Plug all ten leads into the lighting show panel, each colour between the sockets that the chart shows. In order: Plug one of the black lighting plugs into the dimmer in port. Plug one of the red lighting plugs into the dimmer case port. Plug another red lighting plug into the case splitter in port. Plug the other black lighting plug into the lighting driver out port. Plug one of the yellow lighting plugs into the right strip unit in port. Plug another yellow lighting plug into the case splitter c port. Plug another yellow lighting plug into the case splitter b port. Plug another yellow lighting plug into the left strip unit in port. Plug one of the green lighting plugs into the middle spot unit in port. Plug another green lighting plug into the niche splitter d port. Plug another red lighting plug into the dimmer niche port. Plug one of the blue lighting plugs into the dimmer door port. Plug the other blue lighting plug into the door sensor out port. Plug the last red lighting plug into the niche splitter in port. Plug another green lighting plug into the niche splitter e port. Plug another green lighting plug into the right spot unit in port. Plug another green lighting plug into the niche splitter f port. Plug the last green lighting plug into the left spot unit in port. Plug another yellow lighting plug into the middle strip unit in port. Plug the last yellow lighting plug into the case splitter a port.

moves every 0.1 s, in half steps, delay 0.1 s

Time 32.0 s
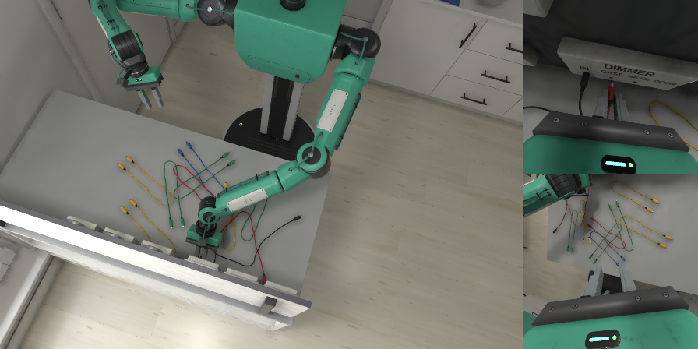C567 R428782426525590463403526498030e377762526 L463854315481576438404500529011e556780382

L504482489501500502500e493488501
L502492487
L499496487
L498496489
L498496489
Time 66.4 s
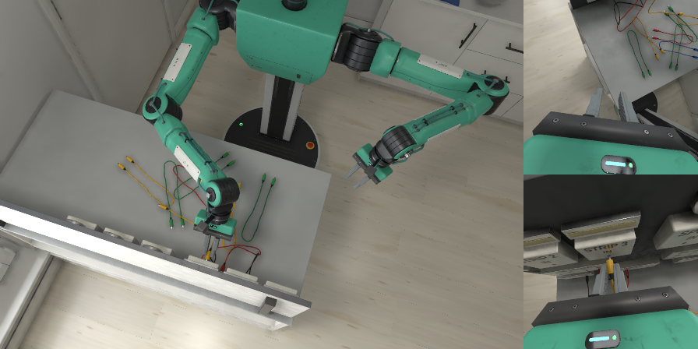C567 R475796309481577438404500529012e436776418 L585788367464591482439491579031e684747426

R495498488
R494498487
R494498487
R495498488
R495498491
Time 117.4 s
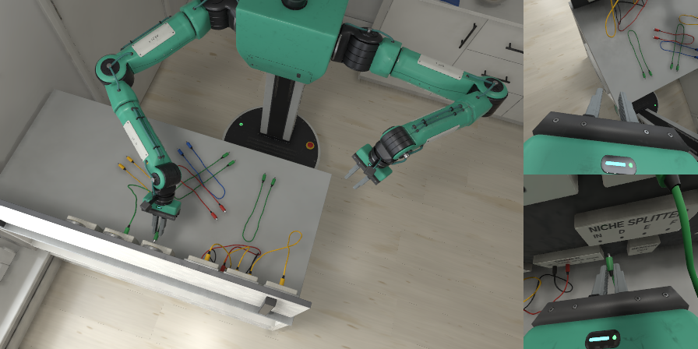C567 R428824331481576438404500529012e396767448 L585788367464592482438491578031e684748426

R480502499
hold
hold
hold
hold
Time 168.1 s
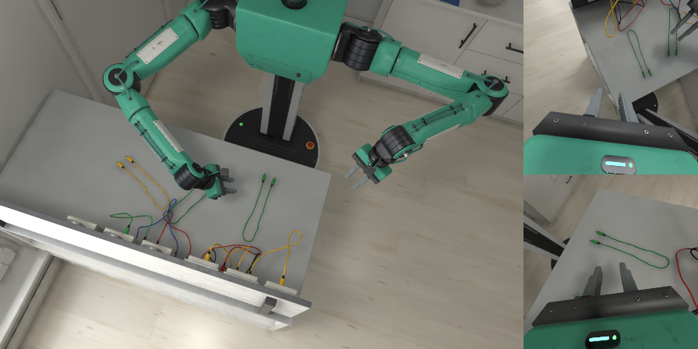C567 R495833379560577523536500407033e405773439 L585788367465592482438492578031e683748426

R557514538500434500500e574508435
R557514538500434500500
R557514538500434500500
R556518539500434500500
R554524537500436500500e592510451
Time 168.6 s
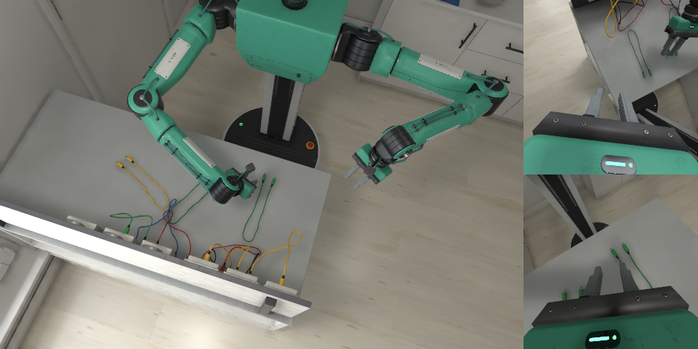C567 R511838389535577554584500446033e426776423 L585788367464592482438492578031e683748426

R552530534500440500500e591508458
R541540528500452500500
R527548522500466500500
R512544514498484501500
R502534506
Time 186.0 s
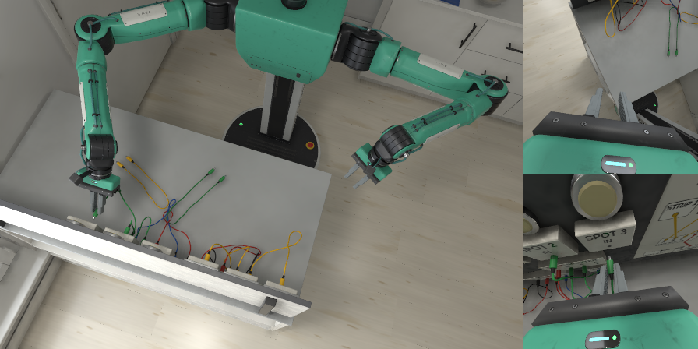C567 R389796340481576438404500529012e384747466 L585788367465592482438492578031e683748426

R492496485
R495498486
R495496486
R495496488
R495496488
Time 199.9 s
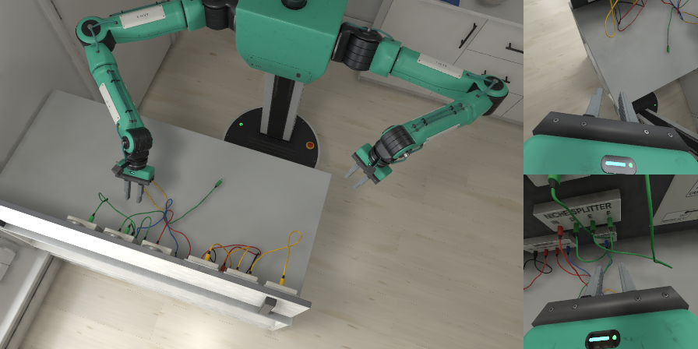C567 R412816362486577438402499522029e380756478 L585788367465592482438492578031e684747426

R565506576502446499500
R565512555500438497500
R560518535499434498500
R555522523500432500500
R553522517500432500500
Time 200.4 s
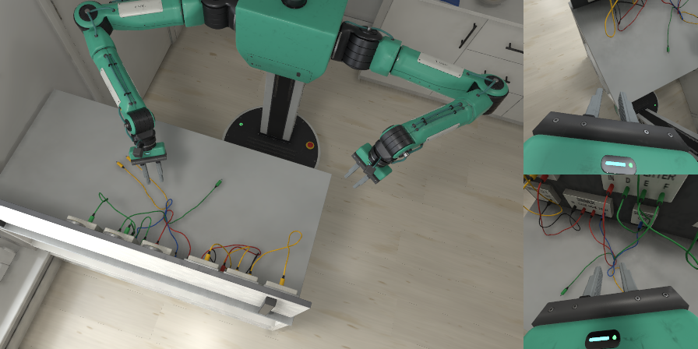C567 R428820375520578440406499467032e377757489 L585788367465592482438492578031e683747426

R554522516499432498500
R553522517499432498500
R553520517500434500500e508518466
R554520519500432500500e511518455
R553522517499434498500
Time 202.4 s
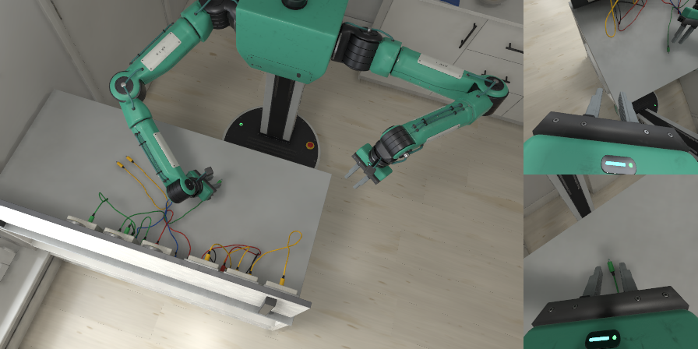C567 R474851389545577545570500429032e405779440 L585788367465592482438492578031e683748426

hold
hold
R502508509500500500497
R506520513
R508532515
R508538515500500497500
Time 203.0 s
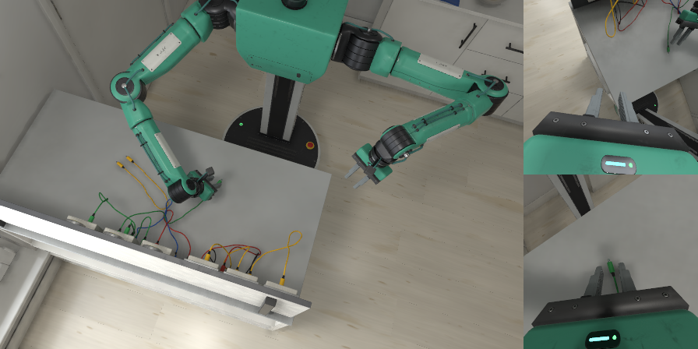C567 R475855390545577545571500429029e406781441 L585788367464592482438492578031e684748426

R504538510
R501534504500502500500
R500526503
R500518503e509504495
R497508503
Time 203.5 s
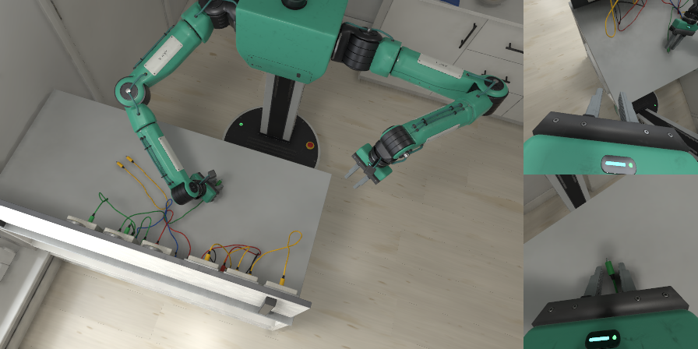C567 R476864392546576545570500429029e408786441 L585788367464592482438492578031e684747426

R498502501
hold
R498502501500500500471
hold
hold
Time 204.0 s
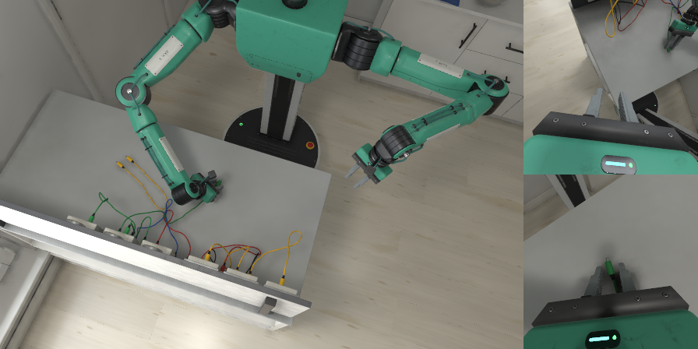C567 R476864392547576545570500429015e408785441 L585788367464592482438492578031e683747426

R498502504498500501500
hold
hold
R497482503500502500500
R496458501500508500500
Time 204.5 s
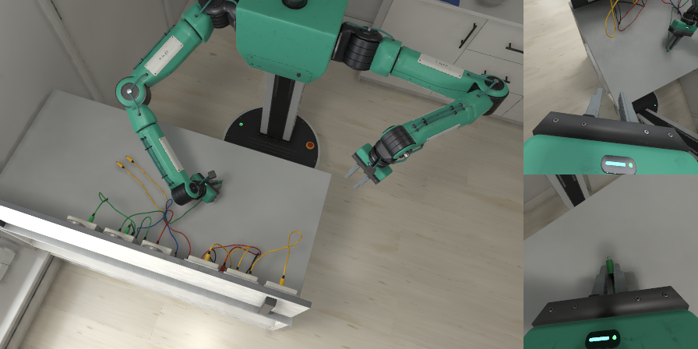C567 R476864392546576545570500429012e407785441 L585788367464592482438492578031e684747426

R492438494500526500500
R487432488500544500500e455468537
R481430482499556498500e449464548
R479434479500562497500e450468555
R477436477502568499500e451468559
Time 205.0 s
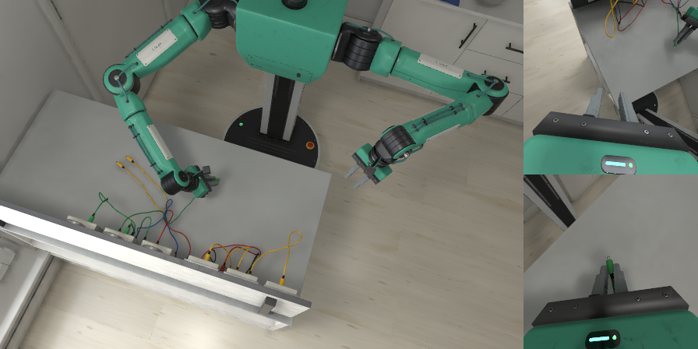C567 R473847388559577526541499409012e395776452 L585788367464592482438492578031e684747426

R479440476500568500500e457468557
R478440472500568500500e464466550
R477440467500568500500e472462541
R477442462500568500500e477458534
R474444456499566498500e484456522
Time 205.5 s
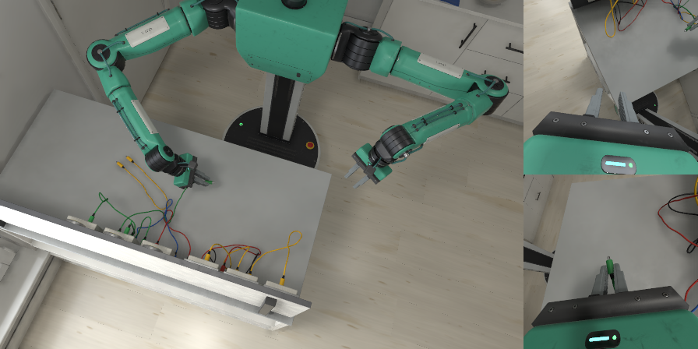C567 R467831379563577486478500402012e385765465 L585788367464592482438492578031e684747426

R472444450500566500500
R474442446500568500500
R473442442500568500500
R471442437500568500500
R470442433500570500500
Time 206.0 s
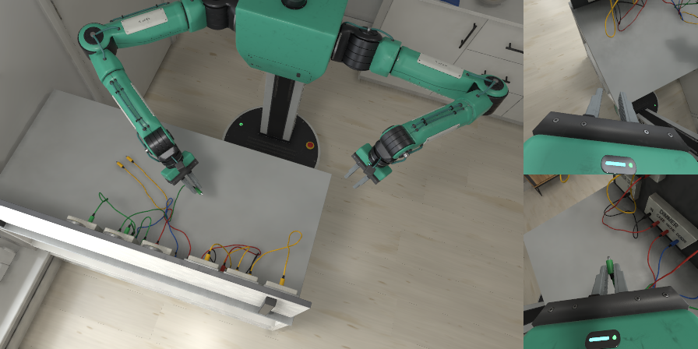C567 R460816364543576451425500434012e385752465 L585788367465592482438492578031e683747426

R470444430500570500500
R468444427500568500500e533470444
R468448424500568500500e541474435
R468452419500568500500e550476427
R467460417500562500500e557482423
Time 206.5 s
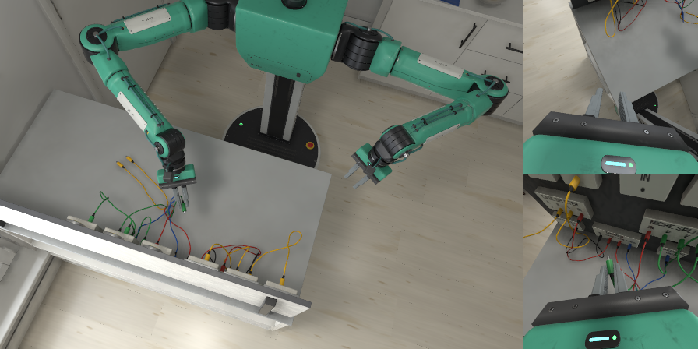C567 R452802344506576435400500491012e394744450 L585788367465592482438492578031e683747426

R471474424500550500500e555488433
R476486433500538500500
R480494451500526503500
R487498467500516500500
R491500484500508500500
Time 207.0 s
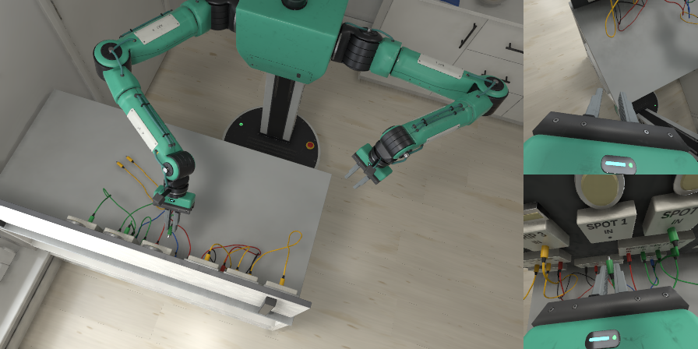C567 R446797327483576437404500526012e404742438 L585788366464592482438492578031e683748426

hold
R498498504
hold
R498498501
R493490495
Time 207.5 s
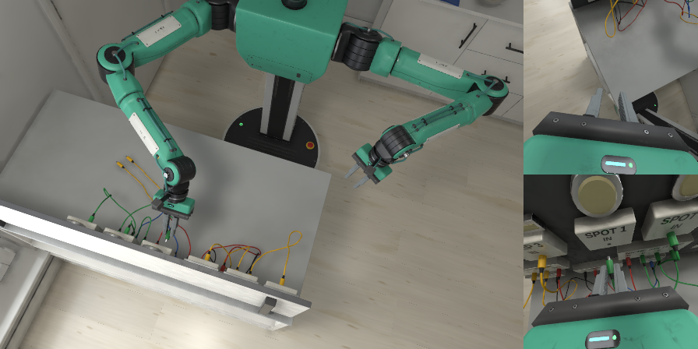C567 R445797324481576438404500530012e406743437 L585788367464592482438492578031e684748426

R488484489
R488486486
R492494485
R494498487
R495498488
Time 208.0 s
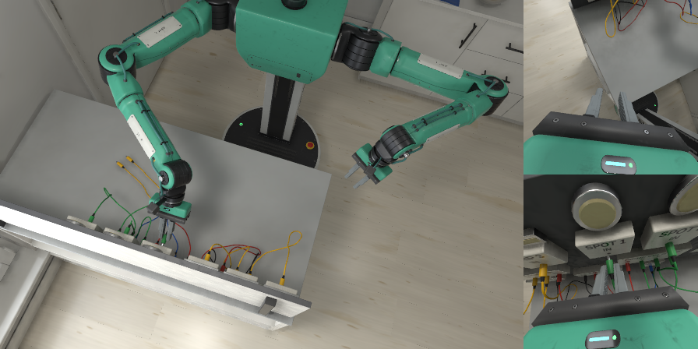C567 R443795320481576438404500530012e408743435 L585788367464592482438492578031e684748426

R495498488
R494498490
R494498487
R494498484
R495498486
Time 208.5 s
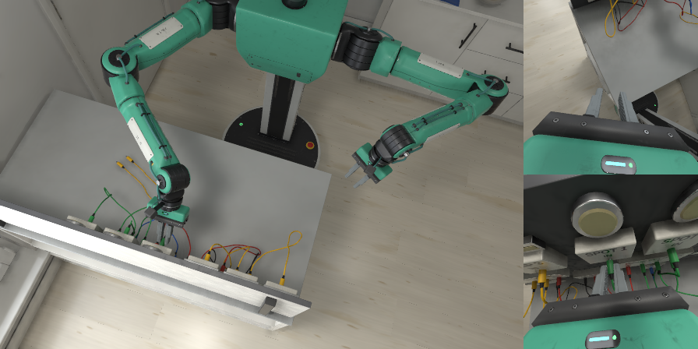C567 R442795317481577439405500530012e410744433 L585788367464592482438492578031e683748426

R496498490
R495498491
hold
hold
R497498497497500500500e503494497
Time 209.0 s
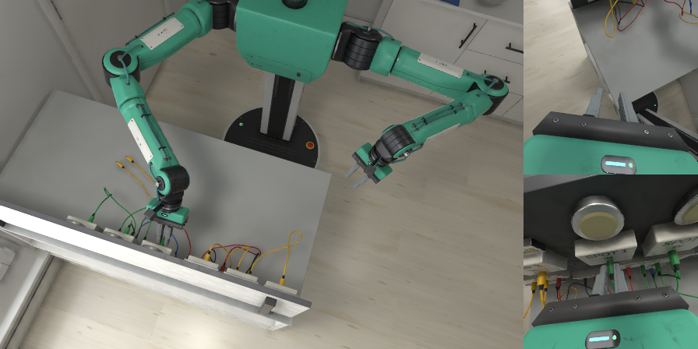C567 R442795317481577439405500530012e410744433 L585788367464592482438492578031e683747426

R500498503500500500515
R501498504
hold
hold
R498496510
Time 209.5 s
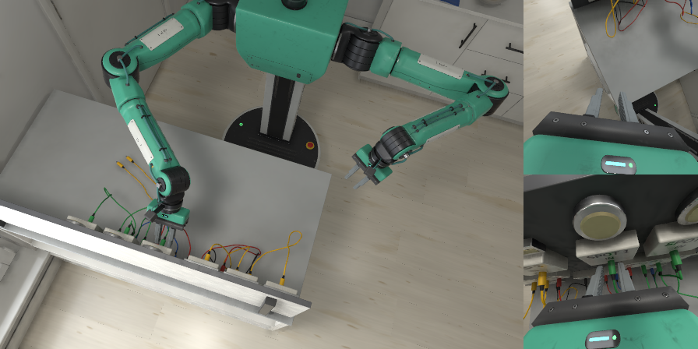C567 R442795317481577440404500530027e410742433 L585788366464592482438491578031e684747426

R503494524
R510490542
R516486563500500500503
R518488580500504500504e468482536
R512494596500512500500
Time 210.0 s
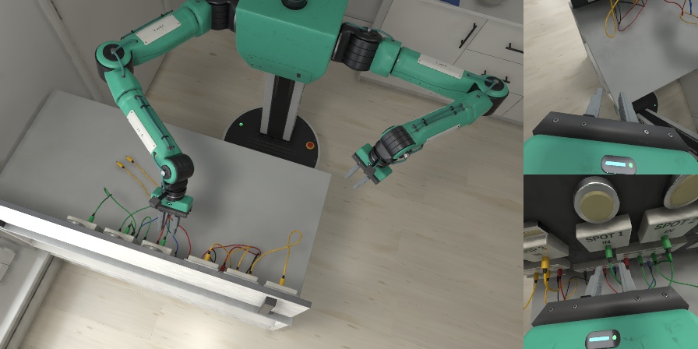C567 R445793329480577439405500531031e403740439 L585788367464592482438491578031e684747426

R502502605500520500500
R485516607502530499500
R469530604502540499500e477506528
R456542598502550499500e483510520
R445550591500558500500e486518515
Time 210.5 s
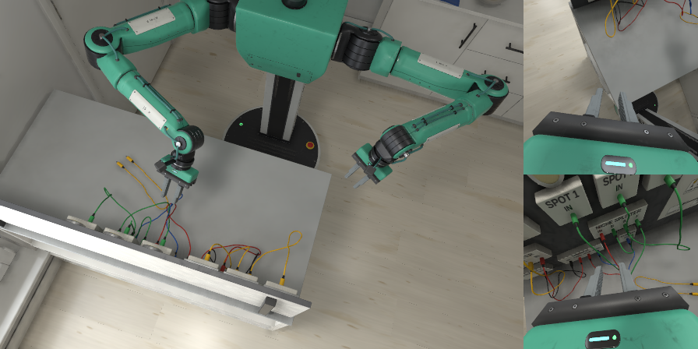C567 R440798357463577448419500558031e395740449 L585788367464592482438492578031e684747426

R437556585501562502500e489526509
R433558581501562502500e489530509
R431556579500562500500e488530513
R433558581500564500500
R434556579501564502500
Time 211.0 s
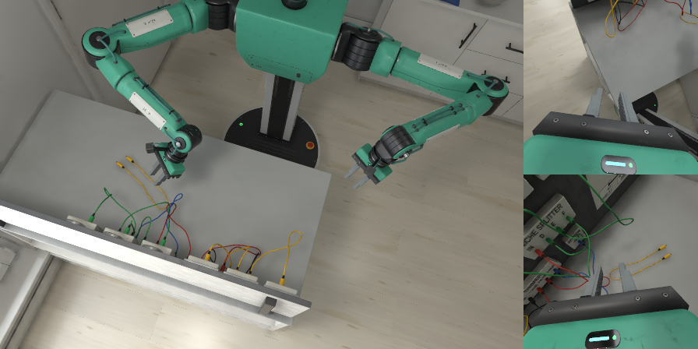C567 R423814378441577476463501593031e391747454 L585788367464592482438492578031e683748426

R433556578501562502500
R433556578500562500500e483534526
R434556579500562500500e484530527
R439556575500558500500e484530530
R439558573500558500500e484532533
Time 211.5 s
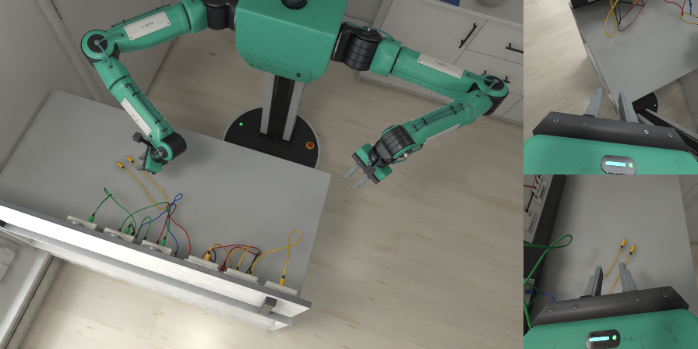C567 R405830398437577513520500598031e386757462 L585788367465592482438492578031e683747426

R442560567500554500500
R448564562501548502500
R462562547500536500500
R477558531500524500500
R489546518
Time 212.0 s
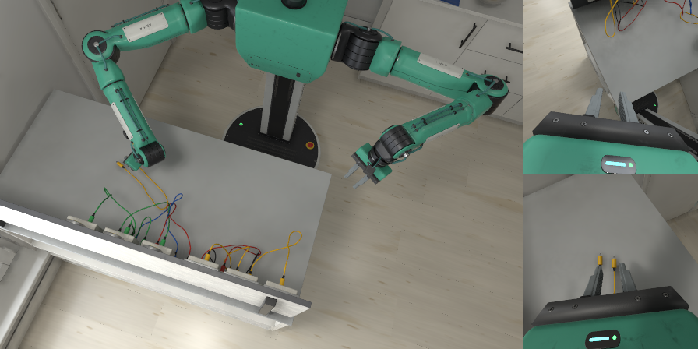C567 R393847412447577536556500583031e384766468 L585788367465592482438492578031e684747426

R497534505500502500500
R501518502
R501506502
hold
hold
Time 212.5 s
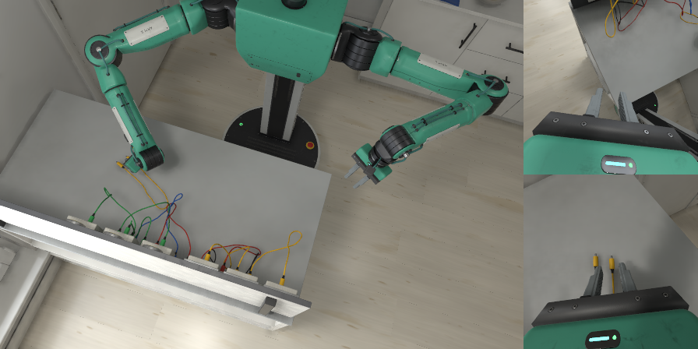C567 R392852413447576537557500582031e385768467 L585788367465592482438492578031e683747426

hold
hold
R500496500
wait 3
R492508507500502500500
R486520512500504500500e500502500
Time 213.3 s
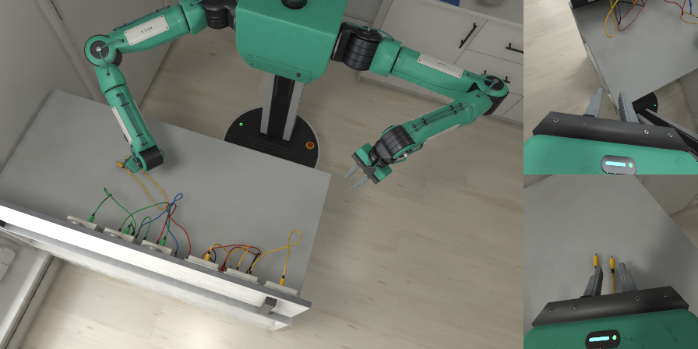C567 R392852413447576537558500582031e385768468 L585788367465592482438492578031e683747426

R482532516
R483536515499504498500
R489538512
R495536507
R498530504
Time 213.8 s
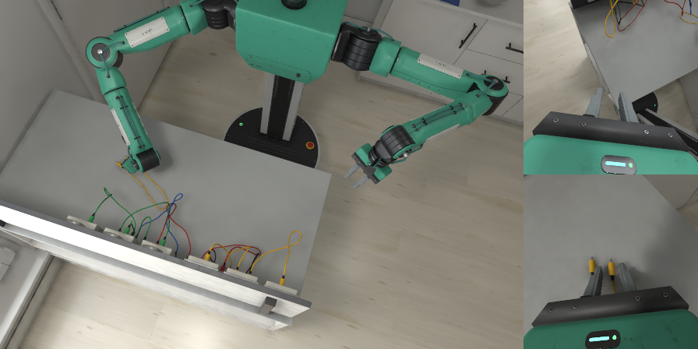C567 R389861415449577538560500580031e385771468 L585788367465592482438492578031e683748426

R498518501
R501508502
hold
R501504502500500500469
hold
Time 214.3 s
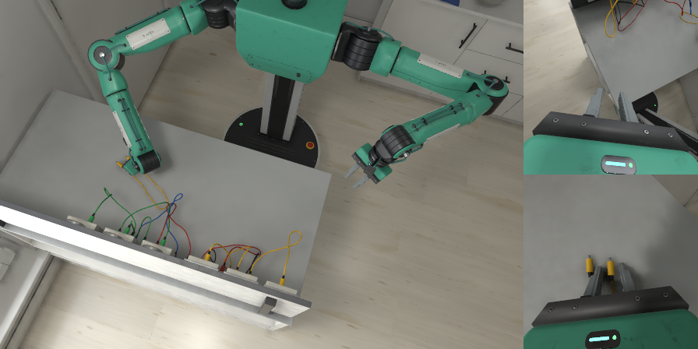C567 R388864416448576539560500580030e385773467 L585788367465592482438492578031e683747426

hold
hold
hold
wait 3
R503484503
R508462503500498500500
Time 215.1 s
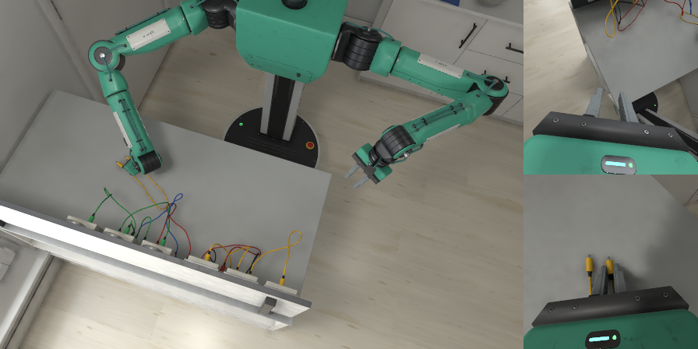C567 R389864415448576539560500580011e385773468 L585788367464592482438492578031e683748426

R525444502500492500500e494472502
R547438502500488500500e498470494
R565436501500484500500e501472489
R579436499501478502500
R585438500501476502500
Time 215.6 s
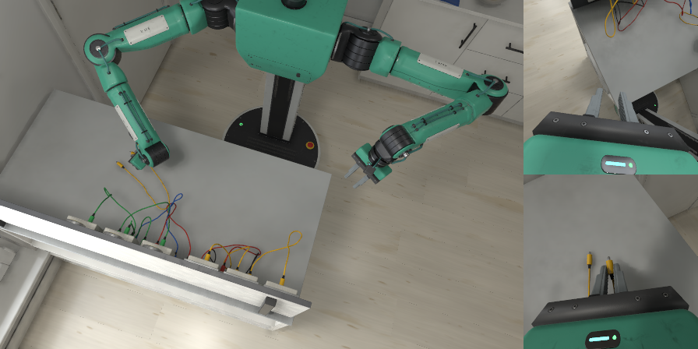C567 R400849415444577532551501586011e384766467 L585788367465592482438492578031e683747426

R589440501500476500500
R588442500502478499500
R588442500502476499500e523478453
R589442499500476500500e532448437
R591442500500476500500e542424426 Le497496497
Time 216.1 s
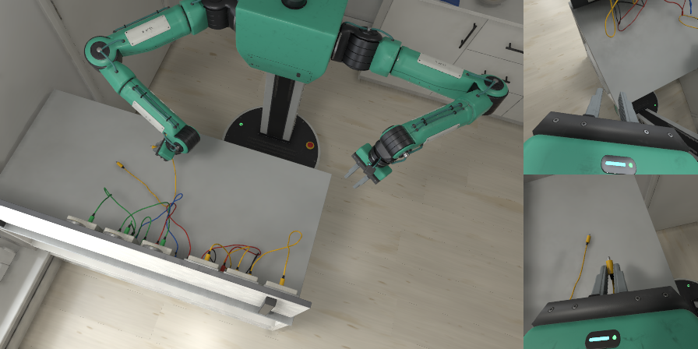C567 R422835415439576520532500595011e388762460 L585788367465592482438492578031e683747426

R589444499500476500500e551416425
R590446496502478499500e563420426
R591448492502478499500e570424428
R591452489500476500500e578426431
R593456485500476500500e586434435
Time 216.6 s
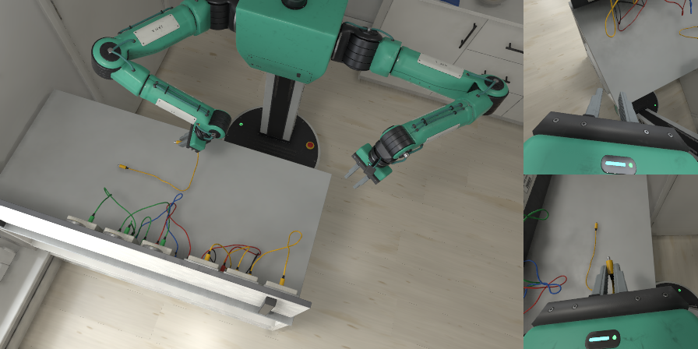C567 R447820413436576506510500600011e402741440 L585788367465592482438492578031e683747426

R596458482500476500500e594432441
R596460479502478499500e594440449
R595462475502478499500e599438458
R595466472499476498500e596450464
R595466472499476498500e588464470
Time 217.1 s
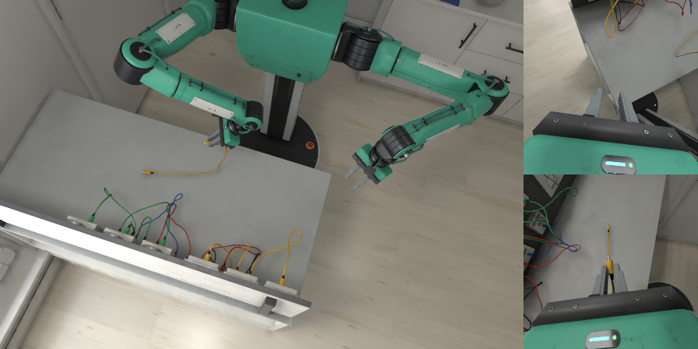C567 R476808407436576490485500599011e433720424 L585788367465592482438492578031e683747426

R595466472500476500500e595458478
R597466471500476500500e597458483
R600466471499476498500e586474486
R598466472499476498500e574488488
R595466472499476498500e573494489
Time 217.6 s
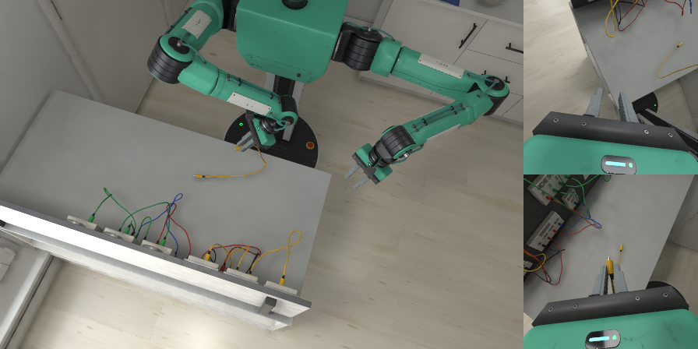C567 R503799398440576476463500593011e457712419 L585788367465592482438492578031e683747426

R594466470499476498500e570494492
R596466466500476500500
R593468461500474500500
R579472441499468498500
R556480421499464498500
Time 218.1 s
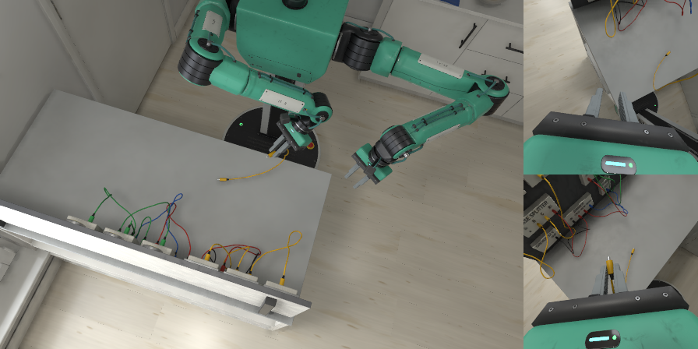C567 R529790388447576463443499582011e474711418 L585788367465592482438492578031e683747425

R514494410499466498500
R475506405499468498500
R454512405499474498500
R446516409499478498500
R448516407499482498500
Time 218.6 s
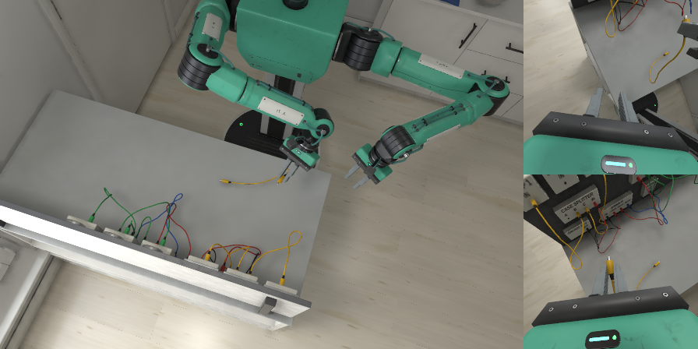C567 R528790363459577450422500563011e466716416 L585788367465592482438492578031e683747425

R451516408500484500500
R454514405498486501500e479530492
R455514404497488500500e485530492
R459512402499490498500e494534490
R459514402499488498500e499540487
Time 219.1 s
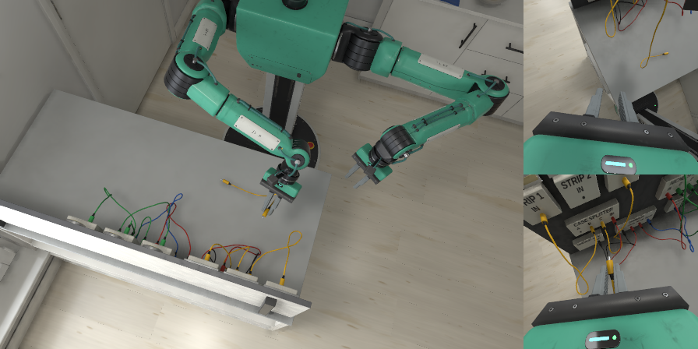C567 R517795337466576445415500552011e460724414 L585788367464592482438492578031e683747426

R462510403499484498500e498542489
R465508409499480498500e499544487
R467502420497478500500e499536490
R473500436497478500500e501530492
R479500452500482500500
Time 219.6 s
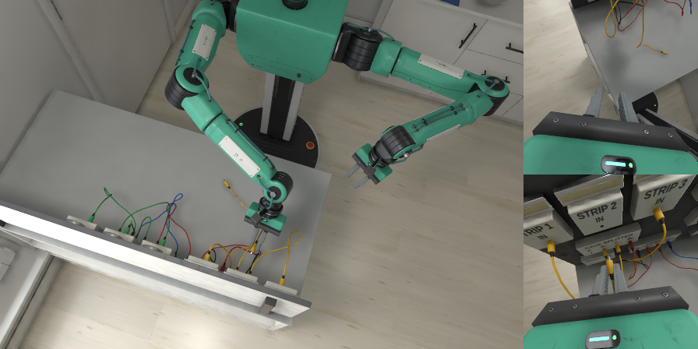C567 R508797312476576440407500537011e459733411 L585788366465592482438492578031e683747426

R485498465500486500500
R491498484
hold
hold
R498498504
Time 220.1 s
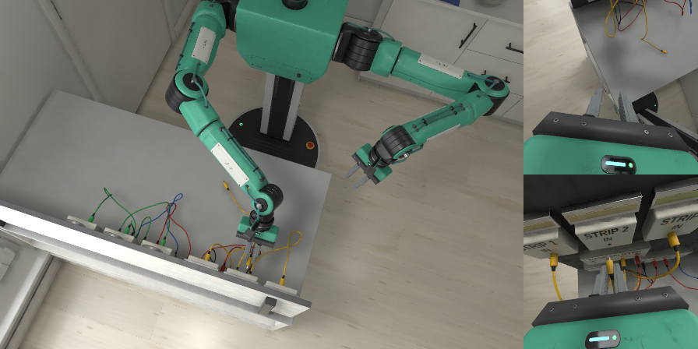C567 R506797305481576438404500529011e459735411 L585788367464592482438492578031e683747426

hold
hold
R498498504
R497498505
hold
hold
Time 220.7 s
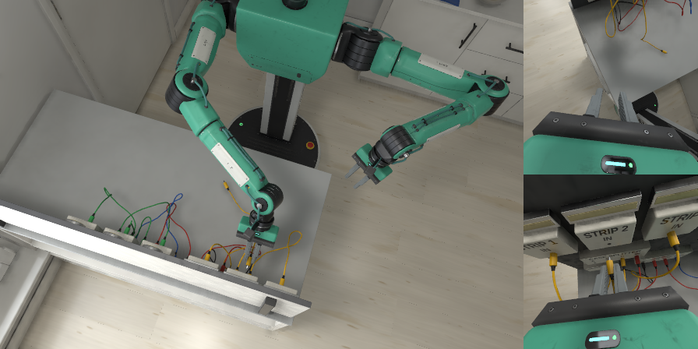C567 R506797305481576438404500530011e459735411 L585788367464592482438492578031e683747426

hold
R493490495
R488484486
R487488485
R490496485
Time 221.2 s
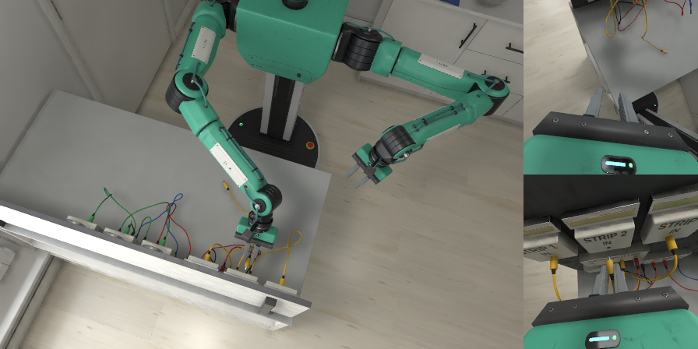C567 R504795303481576439404500530011e460736411 L585788367464592482438492578031e683747426

R494498487
R495498488
R494496490
R494496490
R494498487497500500500
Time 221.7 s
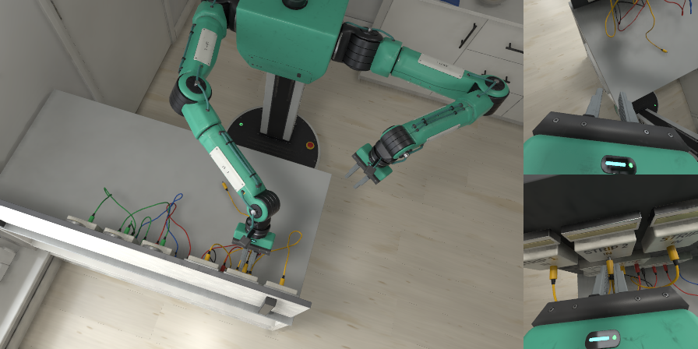C567 R503795300481577439404500530011e462739410 L585788367464592482438492578031e683747426

R492498485
R492498485
R495498488
hold
R495498491
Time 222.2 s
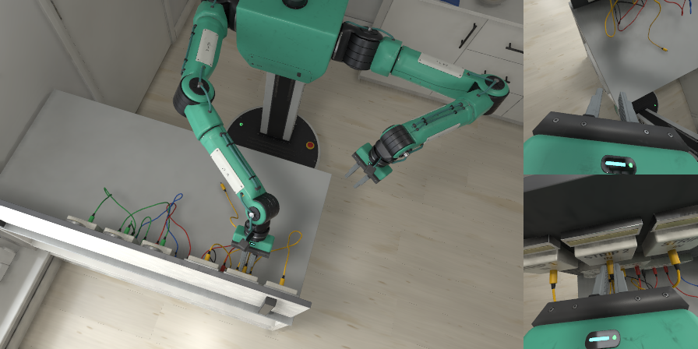C567 R503795298481577439405500530011e464740410 L585788367464592482438492578031e683747425

hold
hold
hold
hold
hold
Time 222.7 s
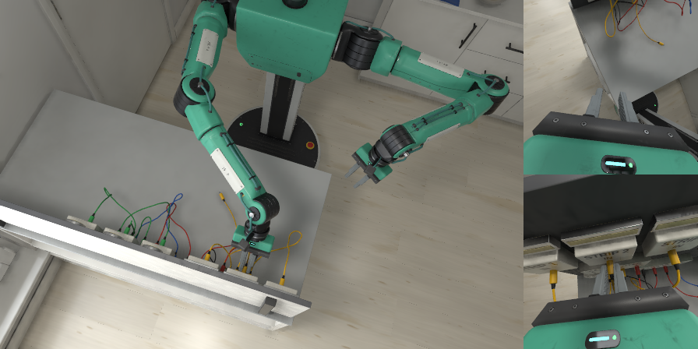C567 R503795298481577439405500530011e464740409 L585788367464592482438492578031e683747425

hold
R497498497497500500500 L481510503498508501500
R497498503500500500515 L461522507497514503500
R498498504 L445530514497520503500
R499498508499500498504 L435536517495526504500
